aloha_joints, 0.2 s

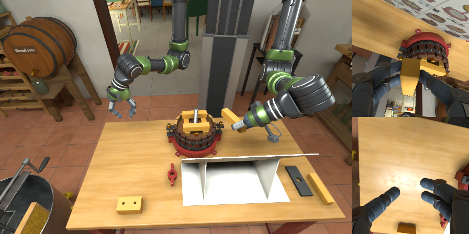R joints 20 -4 117 -24 -82 -144, 440 -399 202, 0 0 -100, -51 86 0, 32, tips 0 -25 146, 12 24 146, -12 24 147. L joints -1 16 101 50 -105 157, 486 92 274, -44 -27 -85, 57 -82 -3, 19, tips 0 18 144, 12 -19 147, -12 -19 146. Torso joints 716. Base. Camera 959 -18 730, -70 -19 -68, -23 97 -3
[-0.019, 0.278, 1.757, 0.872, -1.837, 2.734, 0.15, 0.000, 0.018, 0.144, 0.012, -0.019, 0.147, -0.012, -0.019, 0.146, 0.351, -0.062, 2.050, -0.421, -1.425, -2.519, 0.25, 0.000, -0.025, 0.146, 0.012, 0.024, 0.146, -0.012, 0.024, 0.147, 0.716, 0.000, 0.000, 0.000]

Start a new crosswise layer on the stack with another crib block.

[-0.165, 0.224, 1.736, 0.872, -1.808, 2.689, 0.04, 0.000, -0.007, 0.133, 0.012, 0.005, 0.137, -0.012, 0.004, 0.136, 0.351, -0.062, 2.049, -0.420, -1.424, -2.519, 0.25, 0.000, -0.024, 0.145, 0.012, 0.024, 0.146, -0.012, 0.024, 0.147, 0.716, 0.000, 0.000, 0.000]
